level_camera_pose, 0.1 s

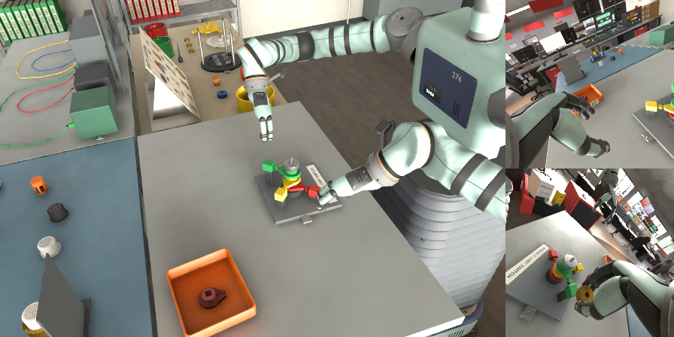R -8 598 836, 1 100 0, 7 0 -100, 23, tips 13 22 104, 20 56 105, 5 58 105. L 127 564 552, -14 92 37, 93 0 36, 48, tips 13 -8 105, 20 -70 106, 5 -70 106. Base. Camera 754, -5 65 76, 100 7 0
R498649459501600500507500400023t500500500i500500500m500500500 L532641388486592537593500536048t500500500i500500500m500500500 B500500500

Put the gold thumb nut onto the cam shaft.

R503650454501600500543499410008t501509498i499495499m500495499 L532641388486592537593500536049m500501500
